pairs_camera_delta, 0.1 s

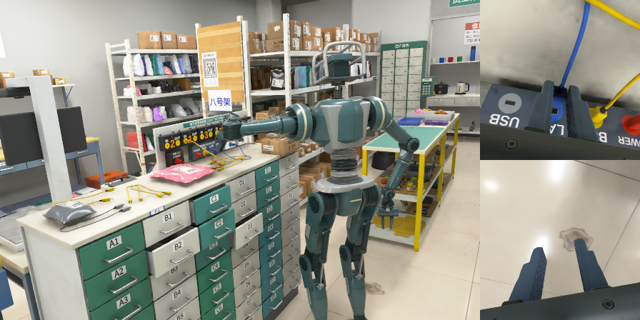R 862 391 2082, 7 97 23, -99 4 15, 34. L -115 -57 2006, -37 77 51, -60 22 -77, 16. Base. Camera 1515, -6 -97 -24

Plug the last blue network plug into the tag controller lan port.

L: position x=-8 y=-2 z=+5 rotation rx=+0.0 ry=+0.0 rz=+0.1 grip=-16 | base forward=+0 left=+0 turn_left=+0.0
